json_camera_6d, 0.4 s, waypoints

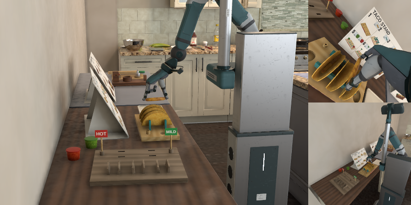R 2 -24 1883, -1 95 32, -99 5 -17, 66, tips 15 -10 124, 15 99 126, 6 43 68. Base. Camera 597, -1 -97 -25
{"arm": {"position": [0.002, -0.024, 1.883], "rotation": [0.172, 0.318, -0.932, -0.985, 0.047, -0.166], "gripper": 0.066, "thumb": [0.015, -0.010, 0.124], "index": [0.015, 0.099, 0.126], "middle": [0.006, 0.043, 0.068]}, "base": [0.000, 0.000, 0.000]}

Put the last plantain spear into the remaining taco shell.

{"arm": {"position": [0.002, -0.024, 1.884], "rotation": [0.172, 0.316, -0.933, -0.985, 0.047, -0.166], "gripper": 0.051, "thumb": [0.014, -0.004, 0.125], "index": [0.016, 0.099, 0.126], "middle": [0.006, 0.043, 0.068]}, "base": [-0.012, 0.000, 0.001]}
